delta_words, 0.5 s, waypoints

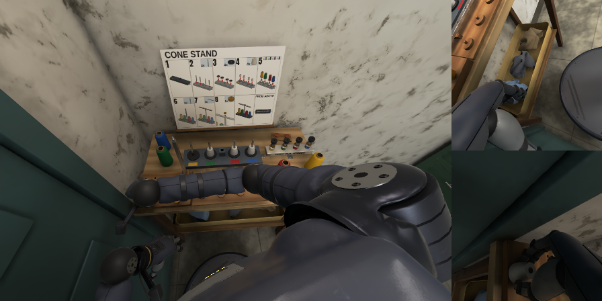R -296 617 246, 6 99 13, -90 0 44, 26, tips 15 24 125, 24 65 126, 7 65 126, -10 40 66, -22 39 60. L -199 683 56, -14 96 -24, -58 -28 -77, 96, tips 15 12 123, 21 -106 124, 4 -106 125, -13 -107 122, -28 -104 102. Base. Head -33 52. Camera 662, 0 79 61, 100 0 0

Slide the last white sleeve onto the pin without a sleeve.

R left 1 up 21 away 5 close 17t501510498i499497499m500495499r500500495l501501495 L right 0 B500500500 E501500
